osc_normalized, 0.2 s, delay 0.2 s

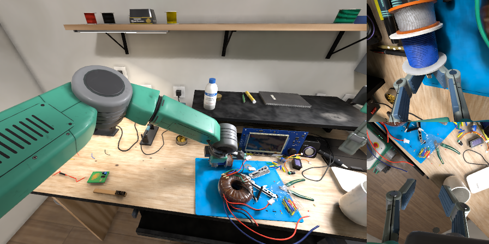R 398 -358 301, -1 0 -100, 55 -83 -1, 40. L 538 -79 38, 37 4 -93, -92 -10 -37, 10. Base. Camera 132 5 531, 81 8 -59, 10 -99 0

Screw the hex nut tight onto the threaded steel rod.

[0.000, 0.000, 0.000, 0.000, 0.000, 0.000, 0.31, 0.000, 0.000, 0.000, -0.005, 0.001, 0.012, 1.00, 0.000, 0.000, 0.000]
